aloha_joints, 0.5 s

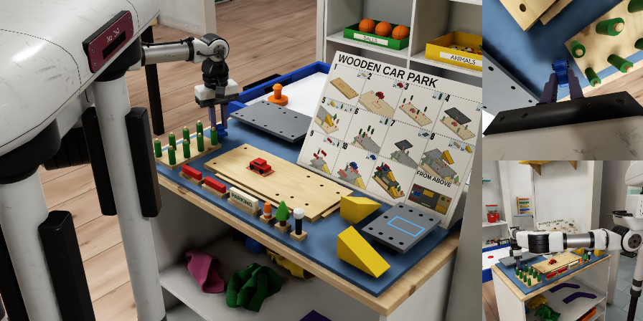R joints -25 90 96 77 -92 -84 97, 832 -139 55, 1 0 -100, -53 85 0, 21. Torso joints 615. Base. Camera -598 -461 757, 86 16 -49, 16 -99 -4
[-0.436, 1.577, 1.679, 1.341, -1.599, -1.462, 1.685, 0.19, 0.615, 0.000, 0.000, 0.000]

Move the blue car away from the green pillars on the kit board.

[-0.388, 1.590, 1.644, 1.304, -1.605, -1.501, 1.307, 0.00, 0.615, 0.000, 0.000, 0.000]
